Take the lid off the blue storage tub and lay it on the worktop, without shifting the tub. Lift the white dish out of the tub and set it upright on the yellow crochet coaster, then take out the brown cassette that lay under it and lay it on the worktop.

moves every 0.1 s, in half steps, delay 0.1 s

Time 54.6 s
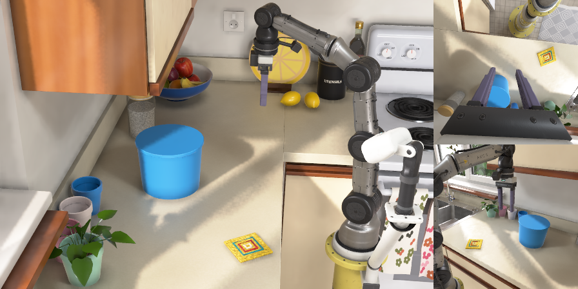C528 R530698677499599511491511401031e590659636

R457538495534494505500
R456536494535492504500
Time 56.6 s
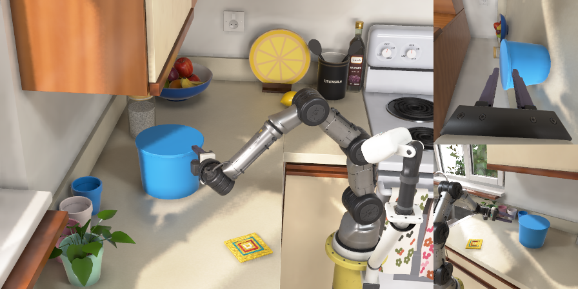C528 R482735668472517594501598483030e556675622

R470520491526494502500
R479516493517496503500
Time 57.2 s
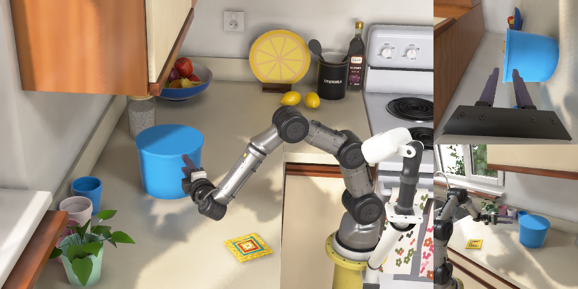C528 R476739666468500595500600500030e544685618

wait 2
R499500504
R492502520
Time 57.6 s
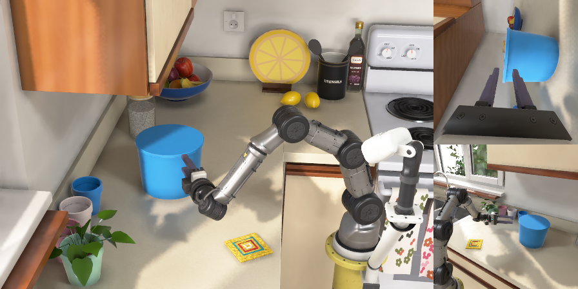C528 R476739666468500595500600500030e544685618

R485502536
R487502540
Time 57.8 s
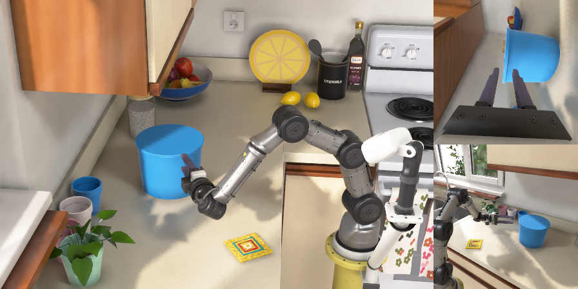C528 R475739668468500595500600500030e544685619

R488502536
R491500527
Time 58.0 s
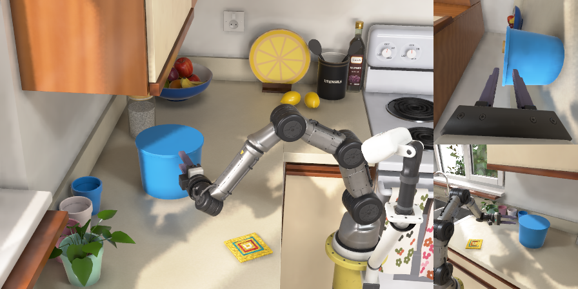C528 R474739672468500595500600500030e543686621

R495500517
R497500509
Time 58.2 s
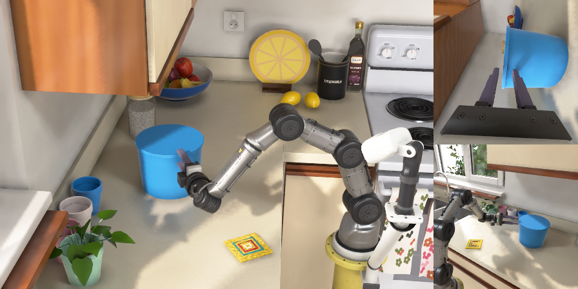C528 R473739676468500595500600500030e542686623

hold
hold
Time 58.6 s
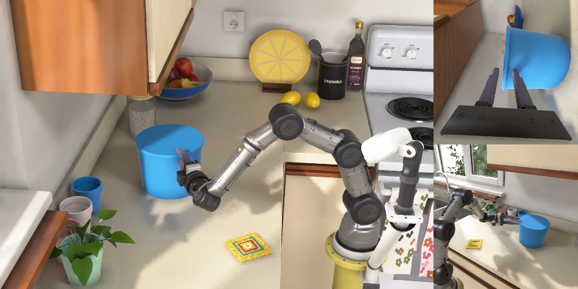C528 R472739677468500595500600500030e542686624

hold
hold
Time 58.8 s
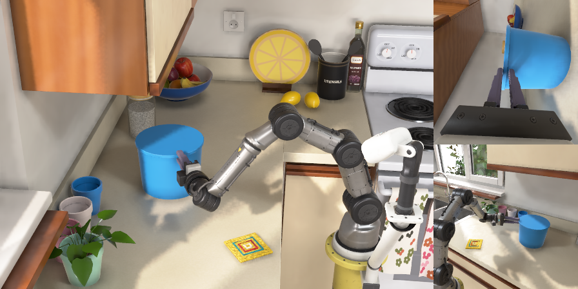C528 R472739677468500595500600500009e542686624

hold
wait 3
R500478497
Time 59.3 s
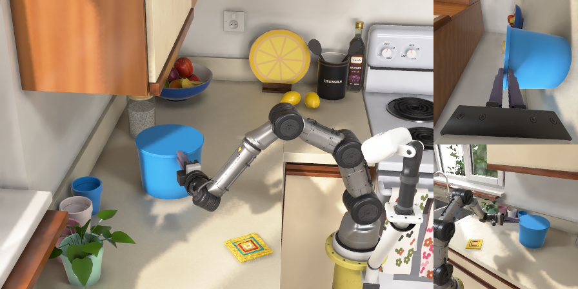C528 R472739677468500595500600500009e542686624

R503456489
R509456456501496501500
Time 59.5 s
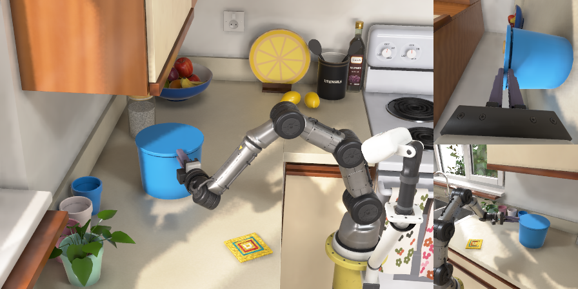C528 R472736676468501595500600499009e543685624

R517476425503494500500
R521490409500492500500
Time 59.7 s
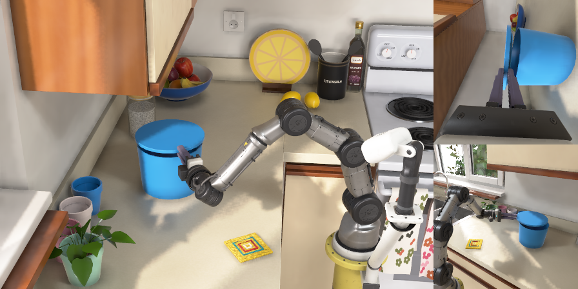C528 R474732670466500594500600500009e546682622

R521496403500492500500
R519500402501492501500
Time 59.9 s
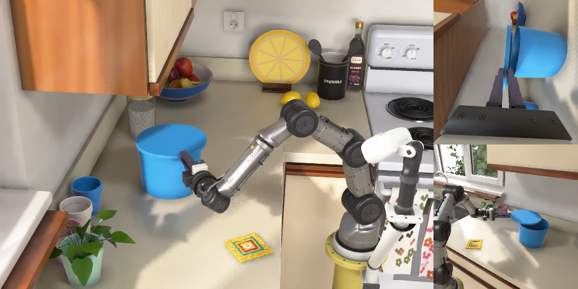C528 R476731660463501593500600499009e549681618

R521500401501492501500
R521500401500492500500
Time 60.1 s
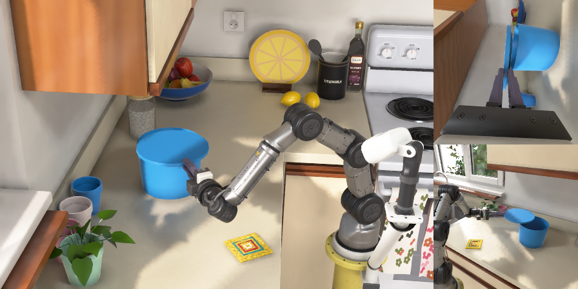C528 R478732649460500592500600500009e551681613

R522502402500492500500
R521510403499492499500
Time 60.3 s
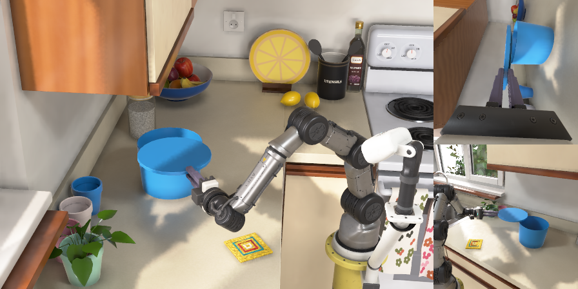C528 R482732635457500590500600500009e554681605

R518524409494492497500
R513556432487494493500
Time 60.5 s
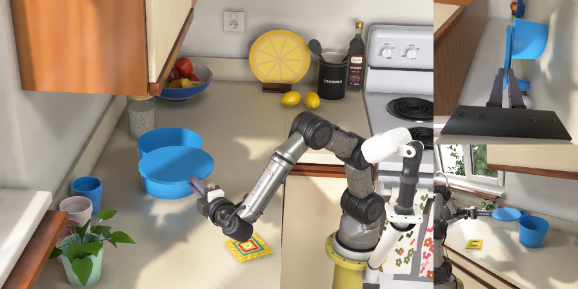C528 R483733627455502589501600499009e555682603

R509584459480496489500
R505592480477498489500
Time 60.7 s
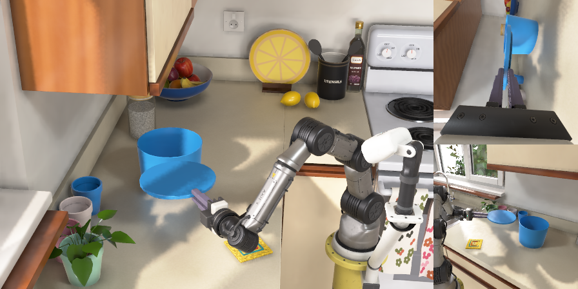C528 R485741620453509588504600493009e555683598

R501586493480498489500
R500566500484500490500
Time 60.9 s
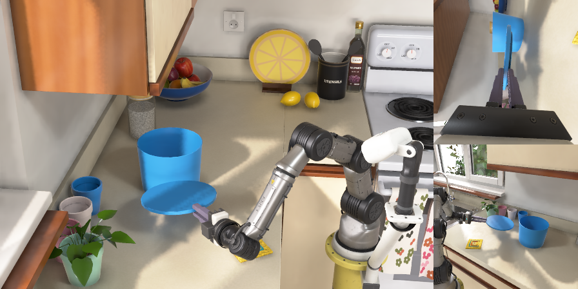C528 R485750619453518586508598484009e554686596

R500544500489500495500
R500522500494500497500
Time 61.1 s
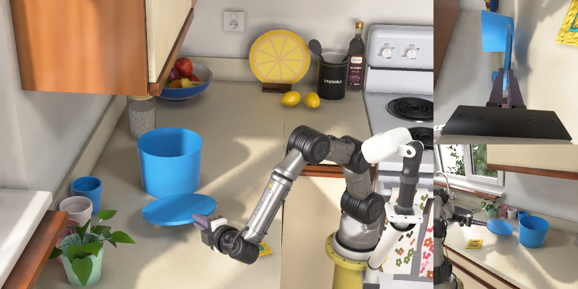C528 R485757619454524585511597479009e553687595

hold
R500500500
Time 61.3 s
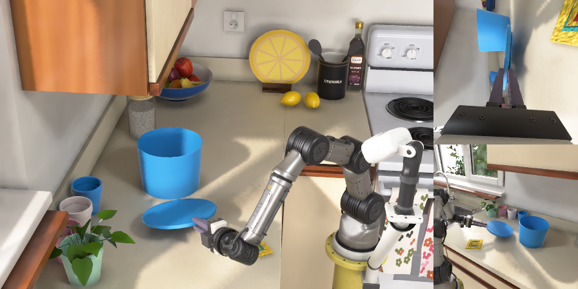C528 R485759619454526585512597477009e552688595

hold
R500502500
R500514500
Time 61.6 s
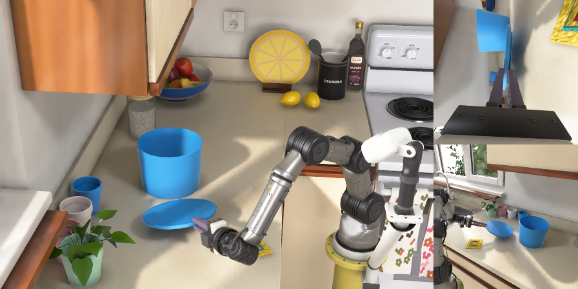C528 R485759619454526585512597477009e552688595

R500528500
R501536496
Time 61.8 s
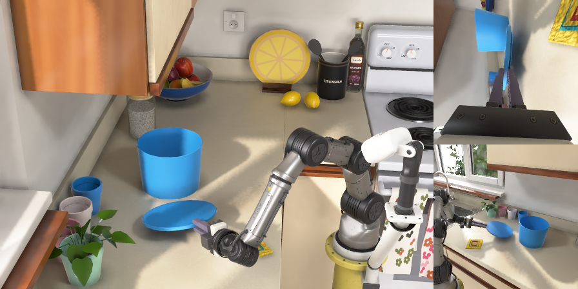C528 R485761619454526585512597477009e552689595

R503536494
R503536494
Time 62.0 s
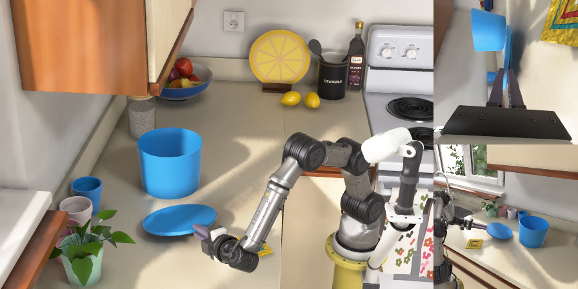C528 R485765618454525585512597478009e550691593

R503536494
R503534494
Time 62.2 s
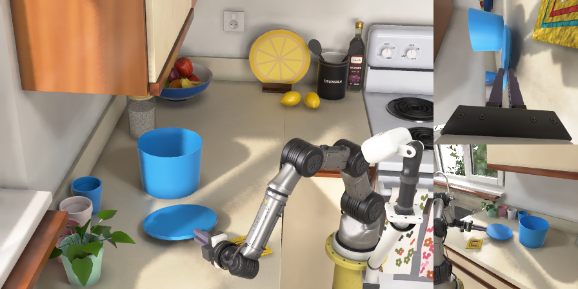C528 R486768618454524585512597479009e549694592

R503526494496500499510
R503516497496500499506
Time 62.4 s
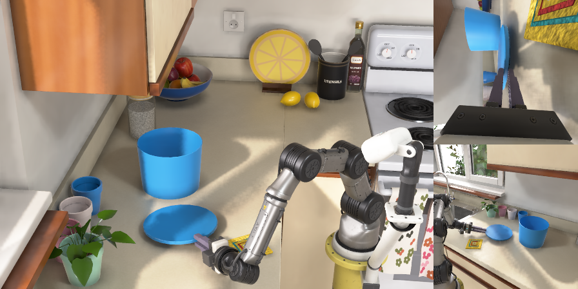C528 R486772617454524585512597479010e548696590

hold
hold
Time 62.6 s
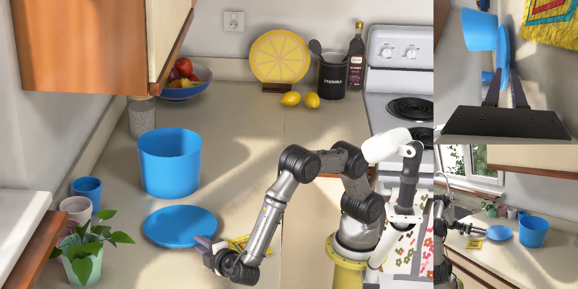C528 R486773617454526585512597477016e547697590

hold
hold
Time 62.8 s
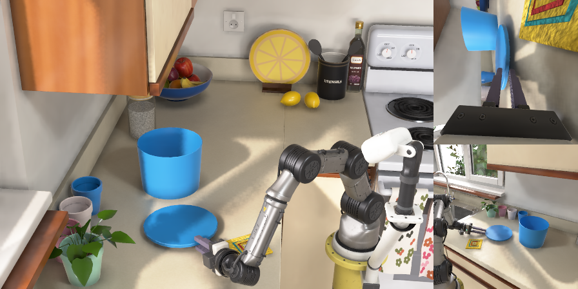C528 R486773617454526585512597477016e547697590

R500498497491500494500
R501498493480500489500
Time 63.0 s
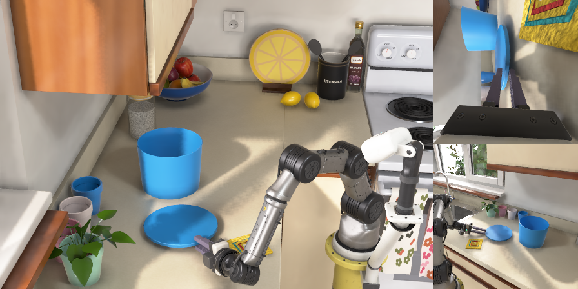C528 R486773617454529584514596475016e548696590

R508498483473500485500
R515492476471498484520
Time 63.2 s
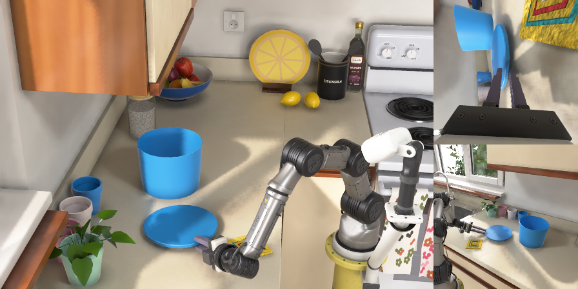C528 R487773616456537582517593468016e549694592

R510460484471494484500
R500428500473490485500
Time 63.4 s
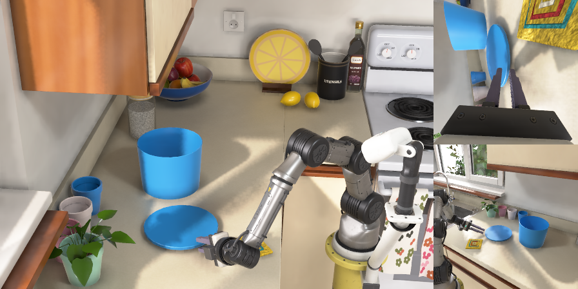C528 R488769613457551575525586456031e555685597

R489422531477488486500
R481432563480486486500
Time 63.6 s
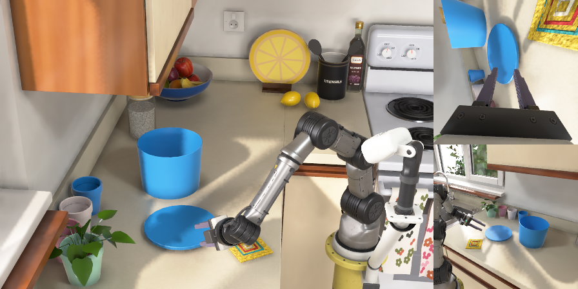C528 R488763614457558569530582451036e558681601

R477438575480486486500
R476438577481486488500
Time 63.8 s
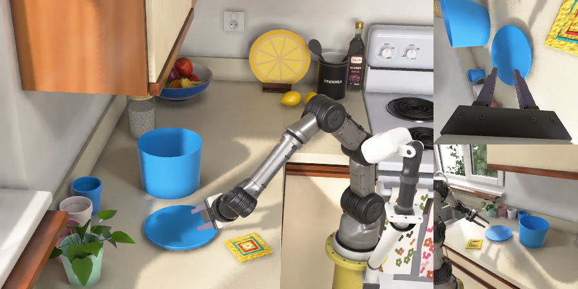C528 R485755622457565562537576447036e563674610

R476438577481486488500
R477438578481486488500
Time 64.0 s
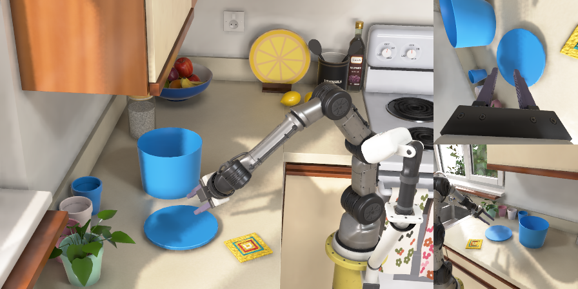C528 R483749630457572555544570443036e568669618

R477442581481486488500
R479450585480486486500
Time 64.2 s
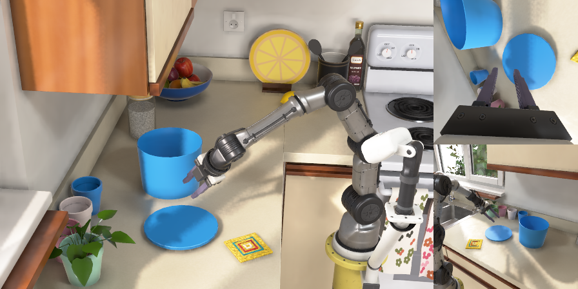C528 R480742639458578547550563440036e572666624

R480462589481486485500
R480472592481486485500
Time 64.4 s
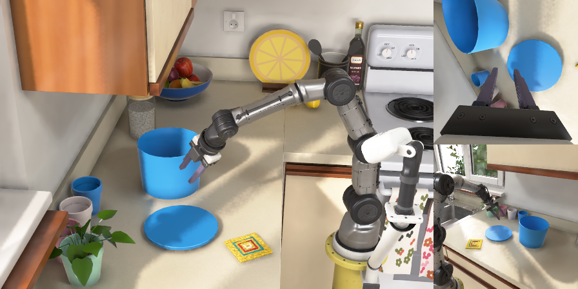C528 R478737649460583538556555438036e573665628

R482484597481486488500
R485494599481484488500
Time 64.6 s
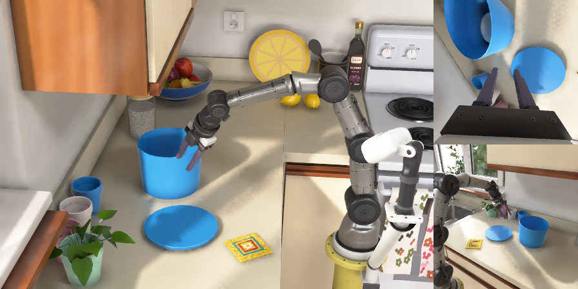C528 R476734659463588530562547437036e571665633

R486502601481484488500
R488504599481486488500
